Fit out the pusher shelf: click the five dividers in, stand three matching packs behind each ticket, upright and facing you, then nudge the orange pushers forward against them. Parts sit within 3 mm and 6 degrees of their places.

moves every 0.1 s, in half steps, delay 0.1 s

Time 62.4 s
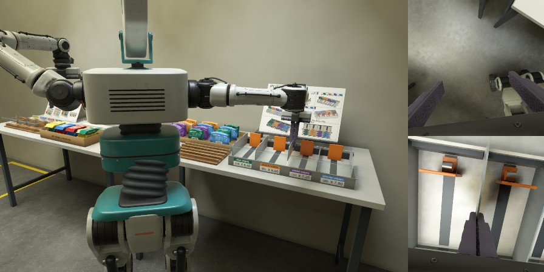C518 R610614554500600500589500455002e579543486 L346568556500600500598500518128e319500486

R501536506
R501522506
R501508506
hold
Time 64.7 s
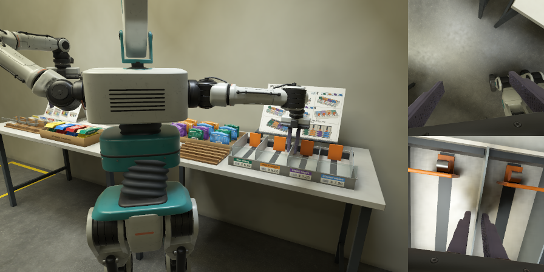C518 R610620554500600500589500455028e579543486 L346568556500600500598500518128e319499486

hold
hold
R500472500500500500518
R497440501e499502494
R485416509500504500500e502500504
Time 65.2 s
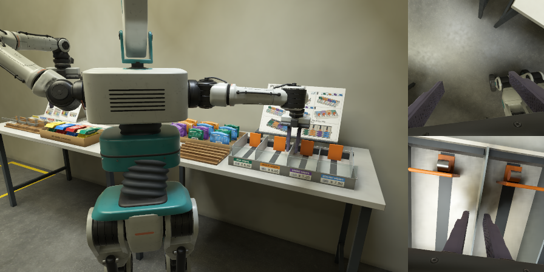C518 R610617554500600500589500455028e579542486 L346568556500600500598500518128e319499486

R468410525500512500500e502500515
R437440548499524502500
R411478567499534502500
R400500574500538500500
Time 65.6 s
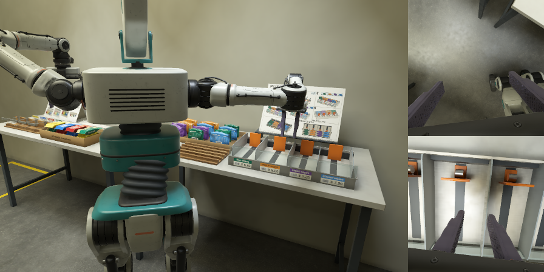C518 R602600560500600500584500446046e580542488 L346568556500600500598500518128e319499486

R397502577500538500500
R399502576499540502500
R399504576499540502500
R399504576502538501500
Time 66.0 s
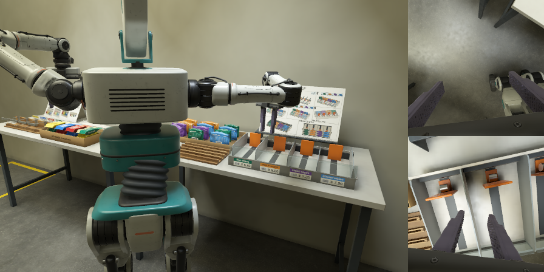C518 R580600576500600500565499424046e580541502 L346568556500600500598500518128e319499486

R399502576502538501500
R399502576500540500500
R400504577500540500500
R400504577502540501500
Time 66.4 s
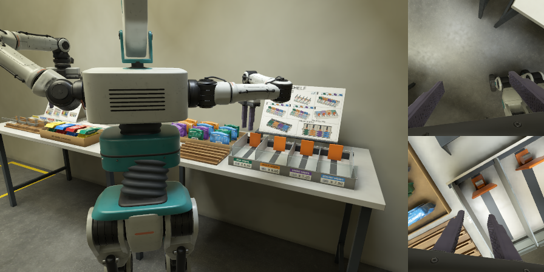C518 R557601593500600499540499409046e576540521 L346568556500600500598500518128e319499486

R399502576502540501500e456494590 Le502500501
R400502574502538501500e447492592
R400502577500538500500e437496590
R400504577500540500500e427496587
